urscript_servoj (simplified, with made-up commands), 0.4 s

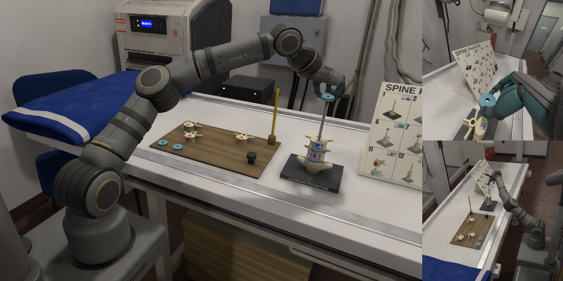R joints -1 53 -87 57 62 59 40, 553 -379 266, 55 -1 -84, 0 -100 1, 19, tips 13 17 104, 13 59 105, 6 38 53. Torso joints 404. Base. Camera -239 -436 515, 78 41 -47, 47 -88 1
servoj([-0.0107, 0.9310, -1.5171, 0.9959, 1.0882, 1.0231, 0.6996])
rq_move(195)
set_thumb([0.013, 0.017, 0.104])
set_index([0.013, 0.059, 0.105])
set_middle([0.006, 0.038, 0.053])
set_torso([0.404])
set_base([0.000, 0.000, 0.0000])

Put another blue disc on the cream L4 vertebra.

servoj([-0.0736, 0.9638, -1.5187, 1.1246, 1.1317, 0.9451, 0.6390])
rq_move(243)
set_thumb([0.014, 0.031, 0.101])
set_index([0.014, 0.046, 0.102])
set_middle([0.006, 0.037, 0.054])
set_base([0.000, 0.000, -0.0002])
